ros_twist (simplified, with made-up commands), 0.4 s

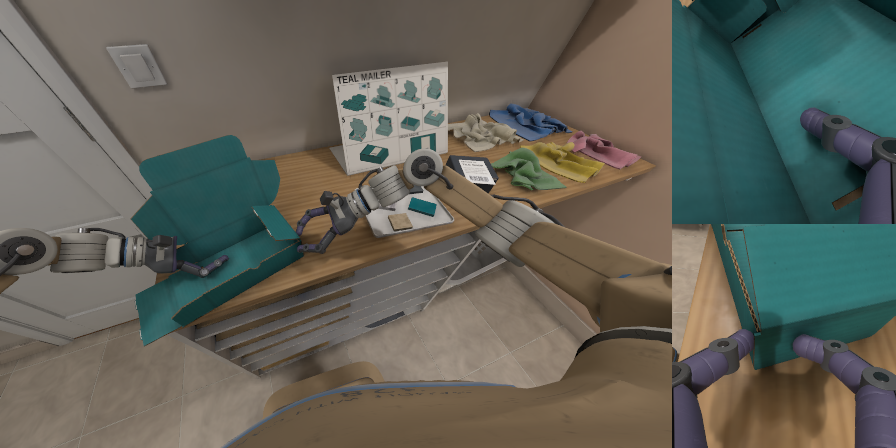R 437 -32 53, 8 84 -53, 99 -2 12, 26, tips 0 -29 145, 0 14 141. L 477 157 19, 14 -84 -52, -94 6 -35, 48, tips 0 20 142, 0 -44 147. Base. Camera 100 -21 481, 63 -19 -76, -28 -96 0

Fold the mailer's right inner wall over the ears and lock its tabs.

right_twist: {linear: {x: -0.001, y: -0.010, z: -0.001}, angular: {x: 0.00, y: 0.01, z: 0.00}}
right_gripper: {position: 0.023}
right_thumb: {thumb_x: 0.000, thumb_y: 0.006, thumb_z: 0.001}
right_index: {index_x: 0.000, index_y: -0.006, index_z: -0.001}
left_twist: {linear: {x: 0.007, y: 0.012, z: 0.015}, angular: {x: -0.11, y: -0.02, z: 0.03}}
left_gripper: {position: 0.084}
left_thumb: {thumb_x: 0.000, thumb_y: 0.033, thumb_z: -0.005}
left_index: {index_x: 0.000, index_y: 0.016, index_z: -0.001}
cmd_vel: {linear: {x: 0.000, y: 0.000}, angular: {z: 0.000}}
